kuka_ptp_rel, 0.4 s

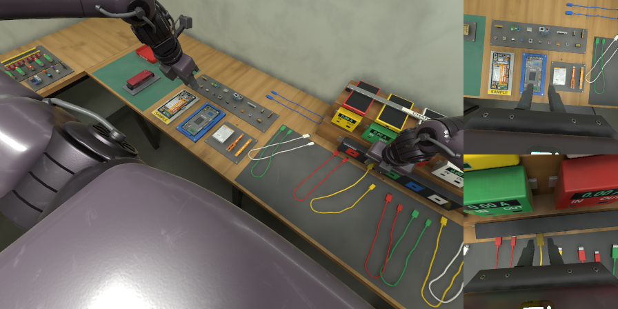R joints 85 21 -107 64 -57 -10 134, 658 -130 885, 34 0 -94, -1 -100 -1, 25. L joints 21 115 -29 117 -55 11 114, 424 469 1060, 34 0 -94, 0 -100 0, 29. Torso joints 777. Base. Camera 110 46 1473, 40 33 -86, 63 -78 0

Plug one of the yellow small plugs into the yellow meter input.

R: PTP_REL {A1 1.48, A2 7.84, A3 3.08, A4 12.78, A5 -7.61, A6 -7.59, A7 17.13}
L: PTP_REL {A1 -0.38, A2 -0.34, A3 0.17, A4 -0.28, A5 -0.01, A6 -0.20, A7 -0.15}
SET_torso({t1 1.3})
